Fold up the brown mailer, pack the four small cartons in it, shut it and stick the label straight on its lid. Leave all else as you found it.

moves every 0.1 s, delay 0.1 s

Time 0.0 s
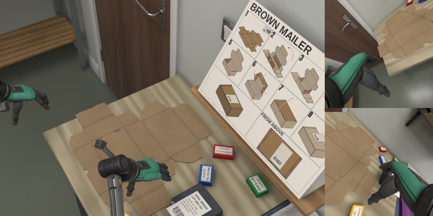C549 R486796433500600499580501560096t515488623i521606624m504606625r487607622l472604602e471769335 L388790499501600500420501440096t515512623i521394624m504394625r487393622l472396602e311795453

hold
Rm500498500
Ri498500500m500481499r500489501l500498501
Ri496500500m500456485r500458494l502476507
Ri495500500m502445462r502436467l506446496
Rm502458456r503449447l507439468
Ri498500500m502482468r502476456l504462454
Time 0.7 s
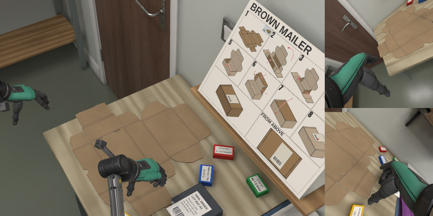C549 R486796433500600499580501560076t515488623i517605624m505553600r488551603l476563606e471769335 L388790499501600500420501440096t515512623i521394624m504394625r487393622l472396602e311795453

Rl502488463
Rm500499494l500500483
Rm500500496r500501495l501500494
Rr500500498 B501504499
Rm500500498r500500498 B505513497
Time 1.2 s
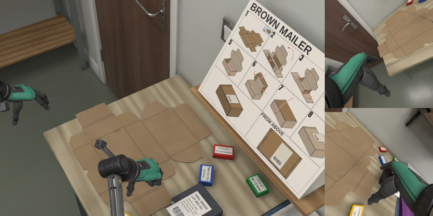C549 R486796433500600499580501560072t515488623i516605624m506544575r490540568l479539560e471769335 L388790499501600500420501440096t515512623i521394624m504394625r487393622l472396602e311795453

Rr500500498 B510526494
Rr500500498 B514538490
R499501505 B518549488
B521557486
B523561485
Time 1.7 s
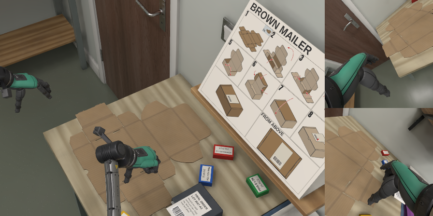C549 R484796446499600499582501557072t515488623i516605624m506544574r490540566l479539559e466769347 L387790515501600500419501442096t515512623i521394624m504394625r487393622l472396602e309795469

B523562484
B523559485
L500499499 B521555486
B518547488
B513537491
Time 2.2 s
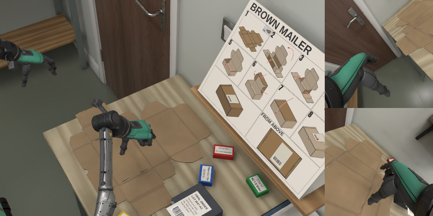C549 R479796473500600499585501553072t515488623i516605624m506544574r490540566l479539559e456769377 L387790548501600500415500447096t515512623i521394624m504394625r487393622l472396602e306795509

B509524494
B504511497
hold
hold
hold
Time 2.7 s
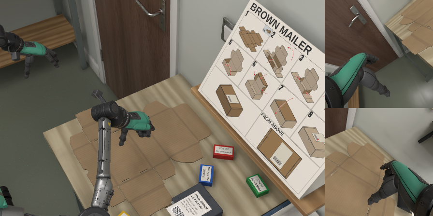C549 R479796478499600499586501552072t515488623i516605624m506544574r490540566l479539559e454769383 L387790553501600500415500448096t515512623i521394624m504394625r487393622l472396602e306795516

hold
hold
hold
hold
hold
